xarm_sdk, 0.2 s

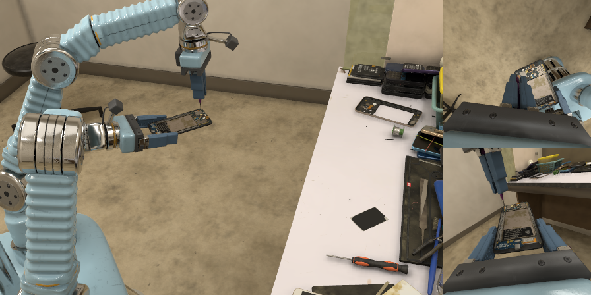R 423 94 16, 98 -4 -21, -4 -100 0, 75. L 528 119 73, 0 0 -100, -64 -77 0, 7. Camera 166 -832 695, 31 72 -62, 90 -44 -6
right.set_servo_cartesian([423.0, 94.0, 16.0, 178.9, -77.6, -1.0])
right.set_gripper_position(676)
left.set_servo_cartesian([528.2, 119.3, 73.4, 179.9, 0.0, -39.6])
left.set_gripper_position(67)

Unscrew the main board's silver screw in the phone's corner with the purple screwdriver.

right.set_servo_cartesian([423.0, 93.9, 16.9, 179.4, -78.2, -1.7])
right.set_gripper_position(586)
left.set_servo_cartesian([528.0, 118.8, 76.9, 179.9, 0.0, -41.1])
left.set_gripper_position(0)
